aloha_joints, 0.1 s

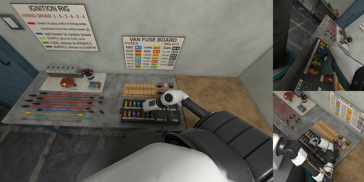R joints -21 44 108 -107 59 120, 276 -217 61, 0 2 -100, 49 87 2, 13, tips 15 33 124, 24 61 126, 6 60 124, -10 42 56, -22 42 51. Torso joints 448. Base. Head -25 55. Camera 54 -36 720, 52 -24 -82, -42 -91 0
[-0.374, 0.771, 1.880, -1.860, 1.032, 2.102, 0.13, 0.015, 0.033, 0.124, 0.024, 0.061, 0.126, 0.006, 0.060, 0.124, -0.010, 0.042, 0.056, -0.022, 0.042, 0.051, 0.448, 0.000, 0.000, 0.000, -0.437, 0.961]

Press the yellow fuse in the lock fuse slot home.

[-0.372, 0.819, 1.922, -1.846, 1.038, 2.150, 0.16, 0.015, 0.032, 0.124, 0.024, 0.062, 0.126, 0.006, 0.064, 0.125, -0.010, 0.042, 0.056, -0.021, 0.041, 0.051, 0.448, 0.000, 0.000, 0.000, -0.437, 0.961]
